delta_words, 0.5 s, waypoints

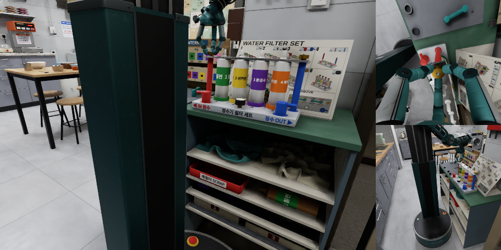R 92 7 858, 1 100 -1, 97 -1 23, 21, tips 0 -19 152, 15 9 151, -17 10 152. Base. Camera 983, 1 35 94, 100 -2 0

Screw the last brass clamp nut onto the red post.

R up 1 tipaway 1 cw 70 close 15t500518492i480489488m522487486 B500500500
